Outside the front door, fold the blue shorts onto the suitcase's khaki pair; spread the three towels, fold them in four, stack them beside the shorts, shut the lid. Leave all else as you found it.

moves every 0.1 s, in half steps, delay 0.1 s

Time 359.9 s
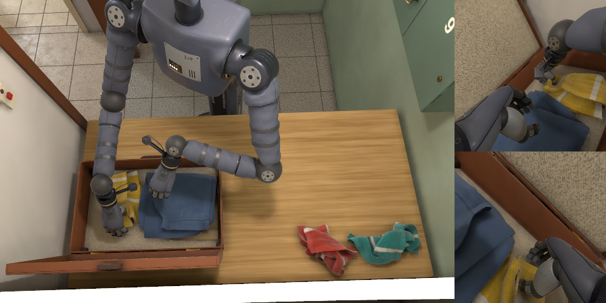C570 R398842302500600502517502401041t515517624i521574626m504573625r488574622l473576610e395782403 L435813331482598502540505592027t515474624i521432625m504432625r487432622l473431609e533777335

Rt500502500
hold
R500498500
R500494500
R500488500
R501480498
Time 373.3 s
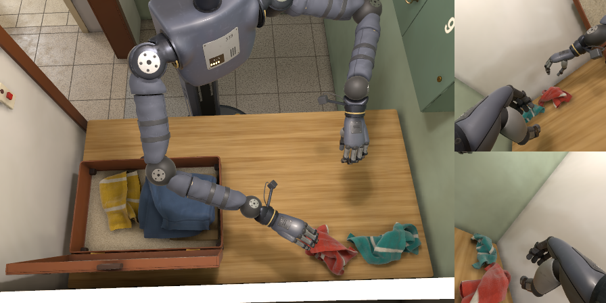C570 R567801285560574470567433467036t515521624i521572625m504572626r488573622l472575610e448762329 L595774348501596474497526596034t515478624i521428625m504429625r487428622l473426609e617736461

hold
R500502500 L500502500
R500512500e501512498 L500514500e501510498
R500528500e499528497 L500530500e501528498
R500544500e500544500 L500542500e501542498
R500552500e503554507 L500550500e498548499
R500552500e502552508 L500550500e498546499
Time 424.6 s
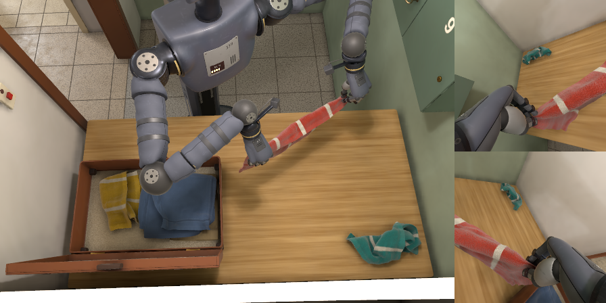C570 R526775348491599514555517419000t516537625i522552626m504550627r487547622l473549609e451737315 L603775400491599514444483581000t514463625i522449626m504449626r487453621l472451609e611727493

hold
hold
hold
hold
hold
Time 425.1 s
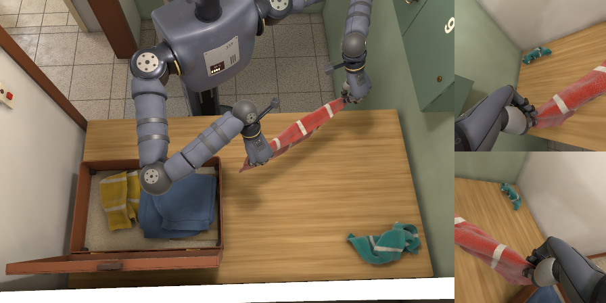C570 R526775347491599514555517419000t516537625i522552626m504550627r487547622l473549609e451737315 L603775400491599514444483581000t514463625i522449626m504449626r487453621l472451609e611727493

hold
hold
hold
hold
hold
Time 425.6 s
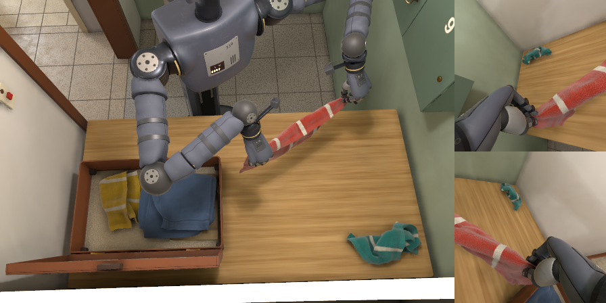C570 R526775347491599514555517419000t516537625i522552626m504550627r487547622l473549609e451737315 L603775400491599514444483581000t514463625i522449626m504449626r487453621l472451609e611727493

hold
hold
hold
hold
R500500500
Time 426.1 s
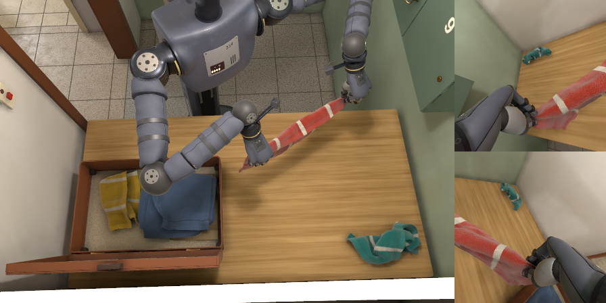C570 R526775347491599514555517419000t516537625i522552626m504550627r487547622l473549609e451737315 L603775400491599514444483581000t514463625i522449626m504449626r487453621l472451609e611727493

hold
hold
hold
hold
hold
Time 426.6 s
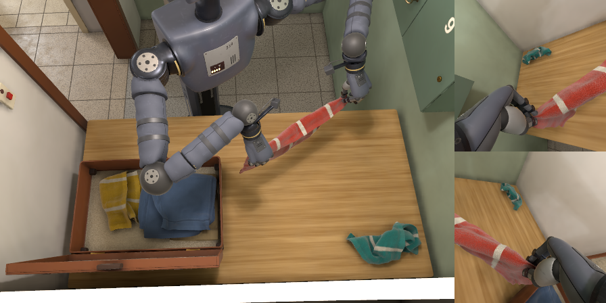C570 R526775347491599514555517419000t516537625i522552626m504550627r487547622l473549609e451737315 L603775400491599514444483581000t514463625i522449626m504449626r487453622l472451609e611727493

hold
hold
hold
hold
hold
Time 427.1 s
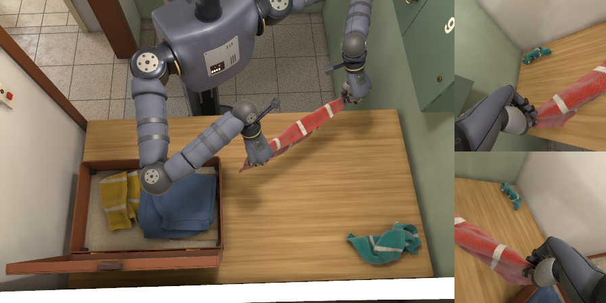C570 R526775347490599514555517419000t516537625i522552626m504550627r487547622l473549609e451737315 L603775400491599514444483581000t514463625i522449626m504449626r487453621l472451609e611727493

hold
hold
hold
hold
hold
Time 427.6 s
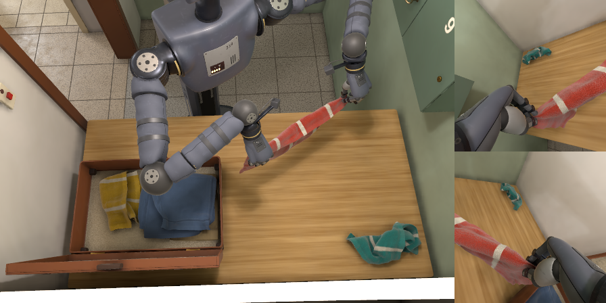C570 R526775347491599514555517419000t516537625i522552626m504550627r487547622l473549609e451737315 L603775400491599514444483581000t514463625i522449626m504449626r487453621l472451609e611727493

hold
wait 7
R500508500 L500506500
R500516500 L500516500
R501526498 L501526498
R502532497 L501532498
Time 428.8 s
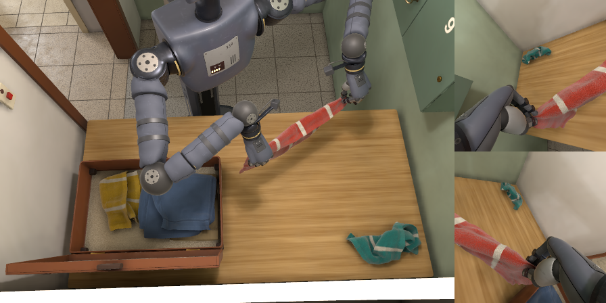C570 R526777347490599514555517419000t516537625i522552626m504550627r487547622l473549609e451738315 L603777400491599514444483581000t514463625i522449626m504449626r487453622l472451609e611727493

R502536497 L502536497
R502536497 L502536497
R504536493 L504538493
R505536489 L507536490
R508536484 L510536485
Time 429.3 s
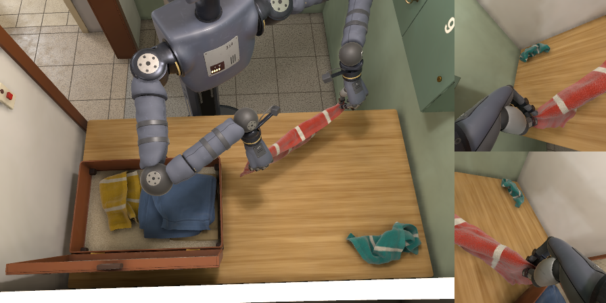C570 R527787346490598514555517419000t516537625i522552626m504550627r487547622l473549609e450743316 L604787399491599514444483581000t514463625i522449626m504449626r487453621l472451609e612729492

R513536480 L512536482
R515538478 L515538478
R516536477 L517536475
R518536473e503506502 L518536473
R520534470 L520536470
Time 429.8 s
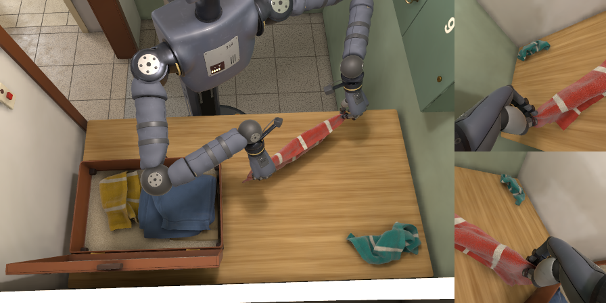C570 R530797341490598514555517419000t516537625i522552626m504550627r487547622l473549609e449748317 L608797394491599514444483581000t514463625i522449626m504449626r487453621l472451609e614735486

R522534467 L521534469e508518467
R522536467 L522534467
R523534465 L523532465
R523534465 L523534465
R523534465 L523534465
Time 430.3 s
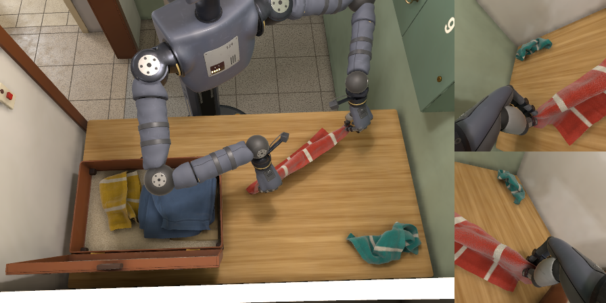C570 R537806332490598514555517419000t516537625i522552626m504550627r487547622l473549609e451750318 L614806385490598515444483581000t514463625i522449626m504449626r487453621l472451609e615741477

R523534465 L523536465
R523534465 L523534465
R522534467 L523534465
R522534467 L522534467
R523532465e520504506 L522532467
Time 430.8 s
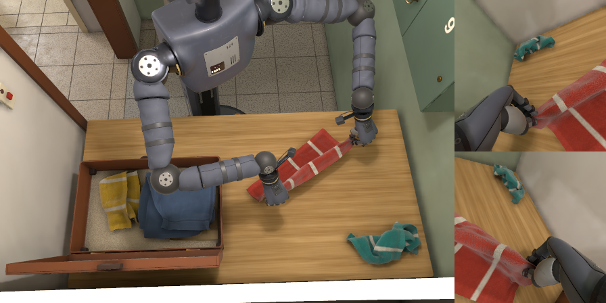C570 R543816323490598515555518419000t516537625i522552626m504550626r487547622l473549609e454754320 L620816375490598515445483581000t514463625i522449626m504449626r487453621l472451609e616748468

R522532464498500499500 L523532465
R523530465 L523532465
R522532467498500499500 L522530467498500499500
R522530467 L522528467
R521528469498500499500 L522528467497500498500
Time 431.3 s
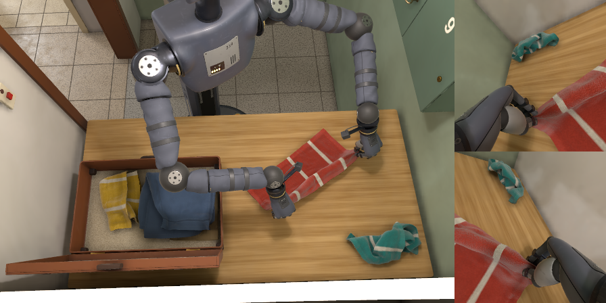C570 R550825313490599514556517419000t516537625i522552626m504550626r487547622l473549609e460757322 L627825366491599514445483581000t514463625i522449626m504449626r487453621l472451609e614753458

R524528468497500498500 L522528467
R522528467 L524530468
R522528467 L522528467497500498500
R521528469497500498500 L521528469
R520528470 L520526470
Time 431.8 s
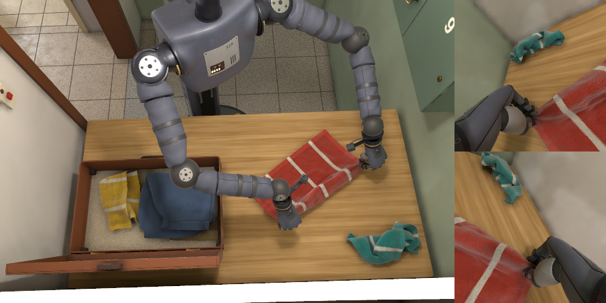C570 R556833304491599513556515418000t516537625i522552626m504550627r487547622l473549609e468760326 L633833357492599512444485582000t514463625i522449626m504449626r487453622l472451609e612759448

R516524472497500498500 L518522473497498498500
R516520477495500497500 L516520477495500497500
R512518482495500497500 L512520482496500495500
R511516483495500497500 L511516483495500497500
R511516483495500497500 L511516483493500496500
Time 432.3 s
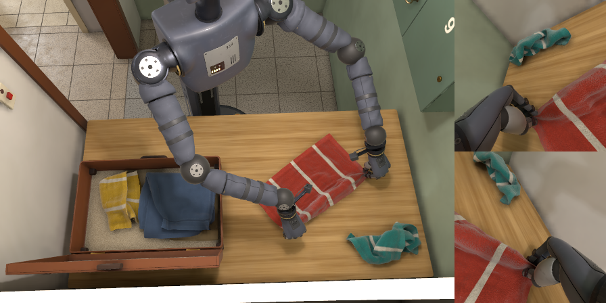C570 R560839297493599509556511418000t516537625i522552626m504550627r487547622l473549609e475762331 L638839350494599510444488582000t514463625i522449626m504449626r487453621l472451609e608762439

R510516485493500496500 L510516485493500496500
R509516487493500496500 L509516487493500496500
R507514490493500496500 L507514490493500496500
R504510493492500494500 L504512493493500496500e499502497
R502508497493500496500e500500500 L502508497493500496500
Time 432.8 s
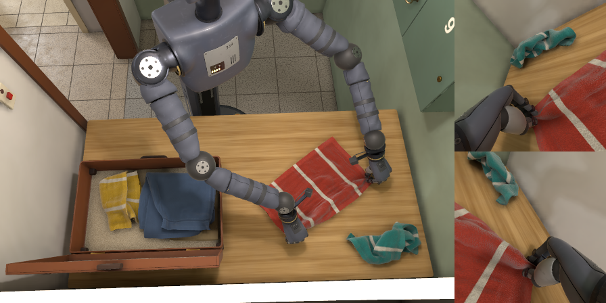C570 R563843293497600504557505418000t516537625i522552626m504550627r487547622l473549609e479764334 L641844346497600504444495583000t514463625i522449626m504449627r487453621l472451609e606765436

hold
hold
hold
R501500498t506545474i497475487 L501500498t508454473i496527486
R503500495t504533484i498485493m500493495r499506500l498506501 L503500495t505466483i497517492m500507495r500494501l498494501
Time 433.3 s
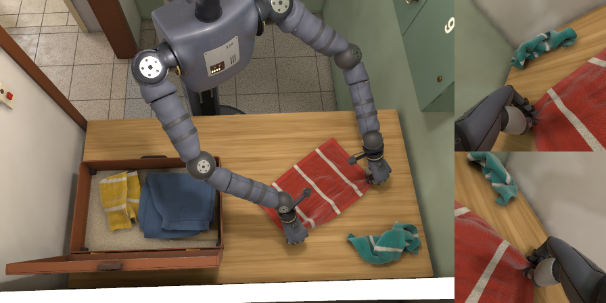C570 R564845293499600501557502418000t516537625i522552626m504550627r487547622l473549609e479764334 L641845345499600501444499583000t514463625i522449626m504448627r487453621l472451609e606765436

R504500493t500506496i499506499m500511499r500514501l498514501 L504500493t502493496i499496499m500491498r499486501l498484501
R504498493t499486500i500517501m500518500r500523500l500523501 L503500492t501514500i499482501m500485500r500477501l500477501
R503498495t499482500i500520499m501520499r500517500l500516500 L502498494t502518500i499479499m501481499r500483500l501483500
R503500495t500480501i500517499m501515499r501509499 L503498495t502520501i499480499m500484500r501491499l501491499
R503500495t500492500i500507499m500507499r500506499l501506499 L505498496t500509500i500492499m500492500r501494499l502495499
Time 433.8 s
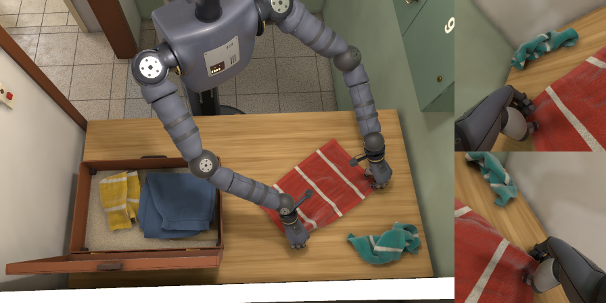C570 R565844291499600501557502418029t515525624i521569626m504569626r487568622l471570610e481764335 L642845344499600501444499583028t515475625i521432626m504431625r487432622l471429610e606765434

R503500495i500501500m500501500 L503498495t500501500i500499500m500499500l501496499
R503498495t500501500r500503500 L503500495
R503498495t500501500 L502500494
R503500495 L503498492
R503500495 L503498495
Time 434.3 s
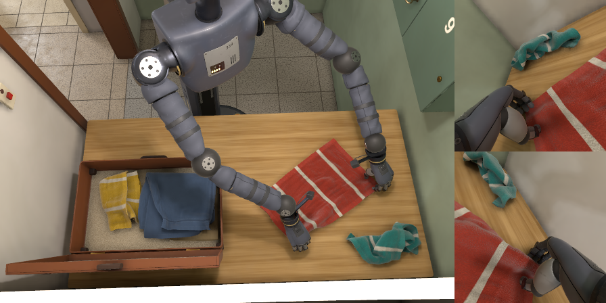C570 R566844290499600501557502418037t515521624i521573625m504572625r487573622l472575609e483764336 L643845342499600501444499583036t515479625i521428625m504428625r488427622l472425609e605765432

R503500495 L505500496
R502498494 L503500495
R504494493 L504496493
R507490490 L506492492
R507484490498500499500 L505484489498500499500
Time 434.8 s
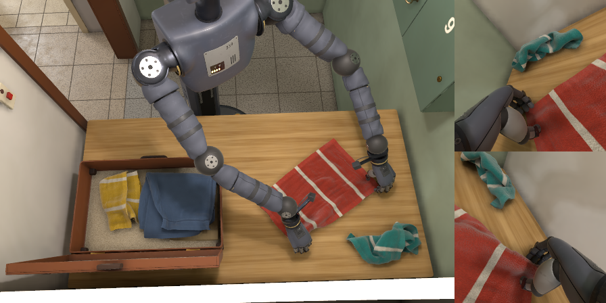C570 R567844288499600501557502418036t515521624i521573625m504572625r487573622l472575609e485763338 L644844341499600501444499583036t515479625i521428625m504428625r488427622l472425609e604765430

R507482490497500498500 L507480490
R504486493 L506486494499500497500
hold
hold
hold
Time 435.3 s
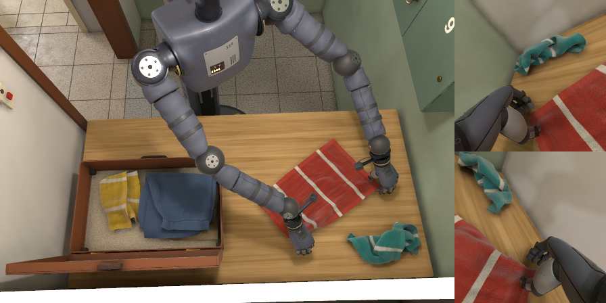C570 R568841286500600500557500418036t515521624i521573625m504572625r487573622l472575609e486762337 L645841339500600500444500583036t515479625i521428625m504428625r488427622l472425609e604764429

R497496501498500499500t500503500i500498500m500499500r500494500l500494500 L499494502498500499500t500496500i500501500m500501500r500502500l500502500
R497488501t501513498i500493499m500497499 L499486502t500491498i500504499m500502499
R496478502497500498500t500505500i500497500m500499500 L498478503497500498500t500496499i500502500m500501500
R497472505t501514497i499492498m500495499r500497500l500497500 L495472504497500498500t500502500m500501500
R492472512497500498500t499494501i500502501m500500501r500504500l500504500 L492472512497500498500
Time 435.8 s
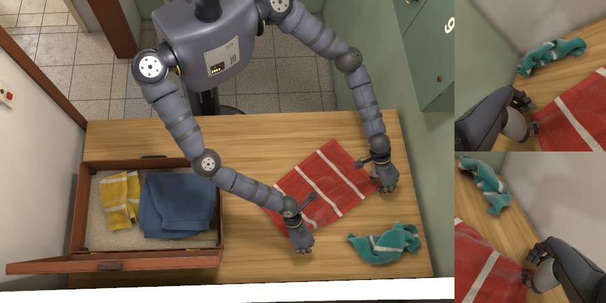C570 R568838286501600498557498418025t515529624i521568625m504570625r487567622l472569609e483761335 L645838339502600498444502583028t515473623i521430625m504429625r488429622l472427609e606763431

R488472518496500495500l500504500 L487474520496500499500
R478476529i500505501 L480476530496500499500
R474476538497500498500i500502500m500501500e451492472 L474476538497500498500
R471476543497500498500e452492475 L469476542495500497500
R470478545497500498500e453496480 L470476545495500497500
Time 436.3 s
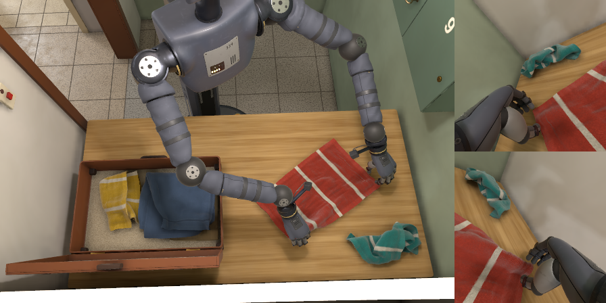C570 R563831294504600494556493418032t514524624i521570626m504570625r487571622l472573609e472760328 L640831346504600495444507582032t515477624i521430625m504429625r488429622l472427609e610761443

R469480546497500498500e455498484 L470478545497500498500
R467482545497500498500 L470482545497500498500
R465486544497500498500 L470486548
R465490544 L471490550498500499500
R464494543498500499500 L474494550498500499500
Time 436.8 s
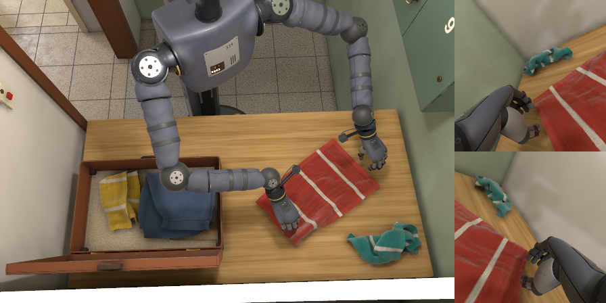C570 R554826306507599491556489418032t514523624i521570626m504570625r487571622l472573609e460760324 L632826359507599491444511582032t515477624i521430625m504429625r488429622l472427609e612759460

R462498542498500499500e466504496 L474500550497500501500
R461502544498500499500e468504498 L473502551497500501500
R462502542498500499500e471506500 L474500550498500499500
R469500535498500499500 L479500541498500499500
R479500524 L485500529498500499500
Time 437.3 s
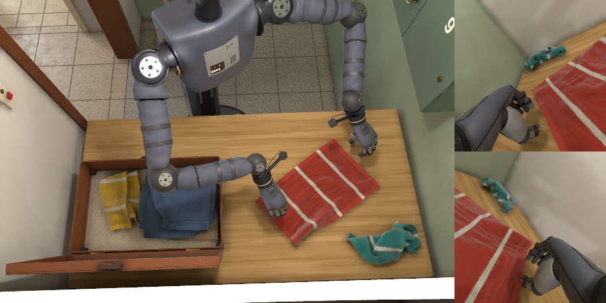C570 R544825317508599489556486418032t514523624i521570626m504570625r487571622l472573609e450761323 L625825372508599489444514582032t515477624i521430625m504429625r488429622l472427609e612755473

R489502512 L493500514
hold
hold
hold
hold
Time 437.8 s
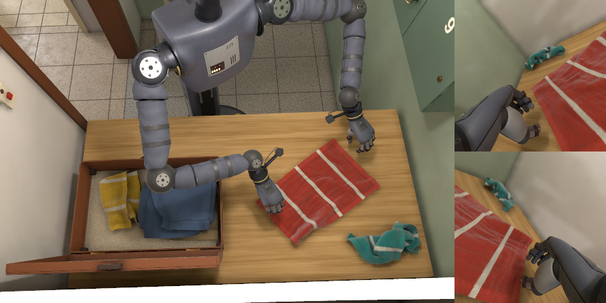C570 R542825319508599489556486418032t514523624i521570626m504570625r487571622l472573609e448762323 L624825375508599488444514582032t515477624i521430625m504429625r488429622l472427609e612753477

hold
R500498500
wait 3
R506504492500498500500l500501500 L502506494502500501500i500499500
R512510482502498501500 L506512484503498502500
R521518469505496503500 L508518474503496502500
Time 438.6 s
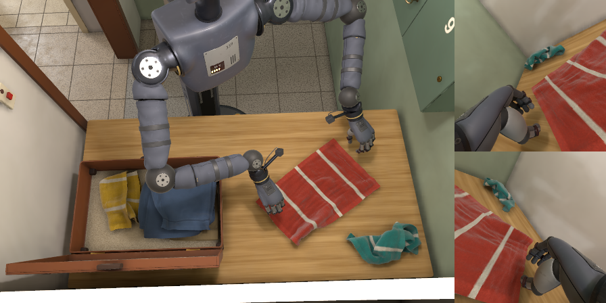C570 R543825319508599488556486418032t514523624i521570626m504570625r487571622l472573609e448762323 L624826375508599489444514582032t515477624i521430625m504429625r488429622l472427609e612754476

R527524460507496504500 L512524467505496503500e502516461
R531524458507496504500 L515526464507496504500
R531524458505496503500e535494502 L515524464507496504500
R530524460505496503500e537492503 L511524466505496503500
R527524460505496503500 L511524466505494503500
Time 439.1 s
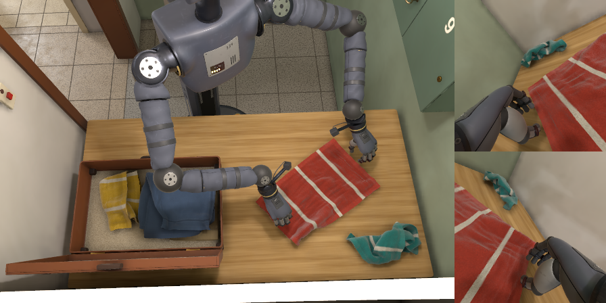C570 R550832309505600494559492420032t514523624i521570626m504570625r487571622l472573609e455762324 L627832366504600494441507580033t515477624i521429625m504429625r488429622l472427609e612759465

R525524464505494503500 L511524469505494503500
R522524467505496503500 L509524472505496503500
R516522477503498502500 L508522481503498502500
R508522488 L505520489
R502520497 L501520496
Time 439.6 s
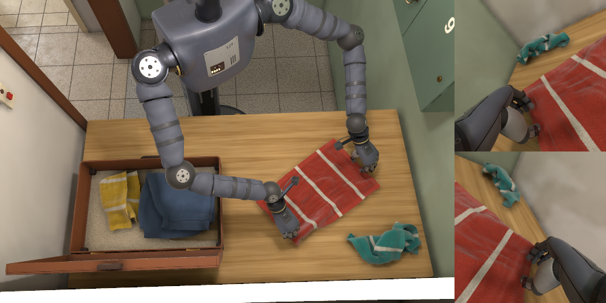C570 R556838300501600499563498422032t514523624i521570626m504570625r487571622l472573609e464762326 L630839359501600499437502578033t515477624i521429625m504429625r488429622l472427609e610763455

R502520501 L497520501
R500520500 L499518502
R500520500 L500520500
R498516499 L500516500
R500510500 L500512500
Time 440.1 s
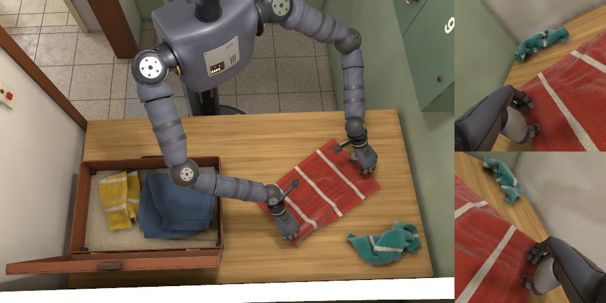C570 R556844299501600499563498422032t514523624i521570626m504570625r487571622l472573609e466765328 L630844358501600499437502578033t515477624i521429625m504429625r488429622l472427609e609766453

R500504500
hold
Lm500499500
Li501500500
hold
R498500503 L497502505
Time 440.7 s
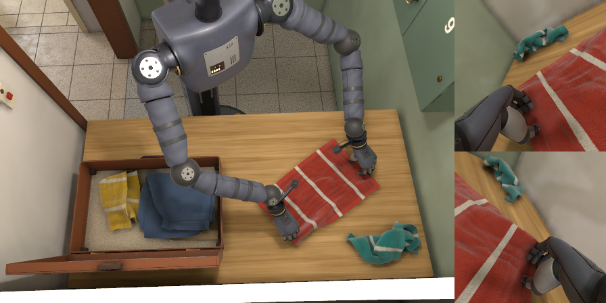C570 R556845299501600499563498422032t514523624i521570626m504570625r487571622l472573609e466765329 L630845358501600499437502578033t515477624i521429625m504429625r488429622l472427609e608767453

R493500507 L494502508m500500501
R489500512 L491502513t499501500
R487500515 L487502515i500501500
R486500517e486496493 L485502519
R486500517 L485502519
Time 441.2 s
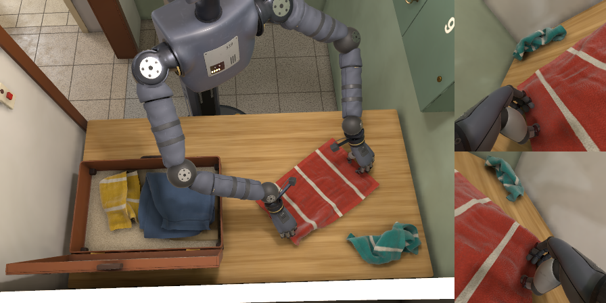C570 R554845302502600499563498422032t514523624i521570626m504570625r487571622l472573609e464766328 L628845361502600498437502578033t515477624i522429625m504429626r488429622l472427609e608767455

R487500515 L485502519i499501500
R486502517 L486502517t500502501
R488500514 L490502515
R492500509t501499500 L492502512m499500499
Lt501501500
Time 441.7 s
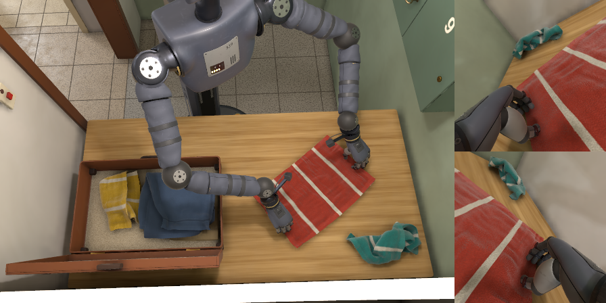C570 R551845306502600498563498422032t514523624i521570626m504570625r487571622l472573609e460766327 L624845365501600498437502578033t514477625i521430625m504429626r488429622l472427609e608767460

R499502502
Li500499500
Lm501500500
Rt500504500i500495500m500496500r500496500l500496500 Lt500496500i500504500m501503500r500504500l500505500
Rm500495500r500495500l500495500 Lt500495500m501504500r500505500
Rt500504500i500494500m500495500r500495500l500495500 Lt500495500i500505500l500505500
Rt500504500i500494500m500495500r500495500l500495500 Lt500495500i500505500m500504501r500505500l500505500
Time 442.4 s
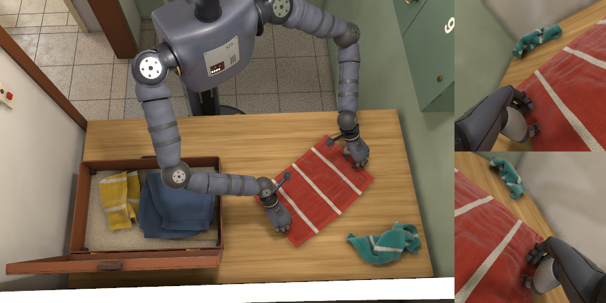C570 R550845306501600499563498422027t515525624i521567626m504568625r487568622l472570609e459766327 L624845366501600499437502578028t515475625i521432625m504431625r488432622l472430609e608767460

Rt500504500i500494500m500495500r500495500l500494500 L500502500t500495500i500505500m500504501r500505500l500505500
Rt500504500i500494500m500495500r500495500l501494500 Lt500495500i500506500m500504500r500505500l501505500
Rt500504500i500494500m500494500r500495500l501494500 Lt500495500i500506500m500506500r500505500l501505500
Rt500504500i500494500m500494500r500495500l500494500 Lt500495500i500506500m500506500r500505500l500505500
Rt500505500i500493500m500494500r500495500l500495500 Lt500494500i500507500r500505500l500505500
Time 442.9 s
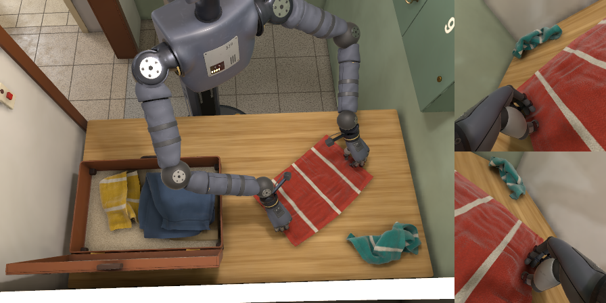C570 R550845306501600499563498422014t515530624i521559626m504561626r487561622l473562609e459766327 L624845366501600498437502578016t515469625i521439626m504437625r488439622l473438609e608766460

Rt500505500i500493499m500494499r500495500l500495500 Lt500494500i500507500m500506500r500505500l500505500
Rt500505500i500492499m500494500r500495500l500494500 Lt500494500i500507500m500506500r500505500l500505500
Rt499506499i500493498m500494499r500495500l500494500 Lt500494500i500508499m500506500r500505500l500505500
Rt499506500m500494500r500494500l500494500 Lt500492499i500508498m500506499r500505500l500505500
Rt499506500m500494500r500494500 Lt500493499m500507499r500505500l500505500
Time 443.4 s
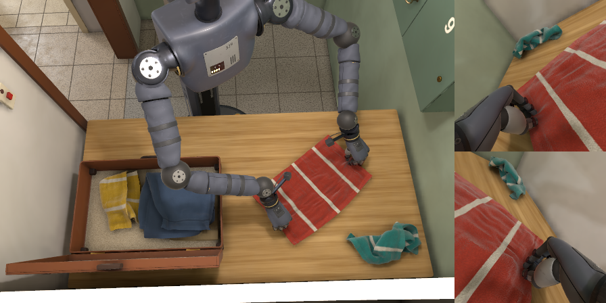C570 R550845306501600499563498422000t516536625i521549625m504552626r487553622l472553610e459766327 L624845366501600498437502578003t515464626i521446627m504445626r488447622l472445609e608766460

Rt500506500m500496500 Lt500495499i500505499m500507499r500505500l500504500
Rt500508499m500497499 Lt500493498m500503499
Rt500509499 Lt502475491i499514495m500507496
Rt501512496i499497499m500496498 Lt505459480i497523490m501511493
Rt503528487i498487494m501491495 Lt507449469i496529485m501514491
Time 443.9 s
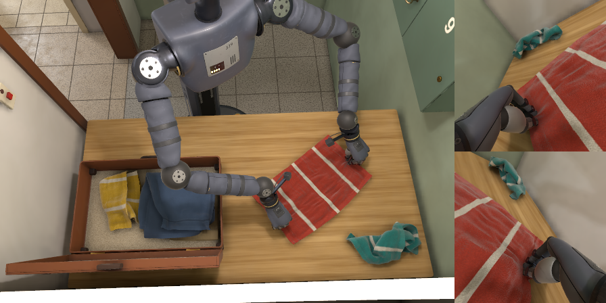C570 R550845306501600499563498422000t515539626i521549625m504548626r487547622l472549610e459766327 L624845365501600498437502578001t515464626i522448626m504448627r488453622l472451609e608766460

Rt506544476i497476488m502487493
Rt507545472i497472485m502488492 Lt507450470m500514492
Rt508542474
R502500501
hold
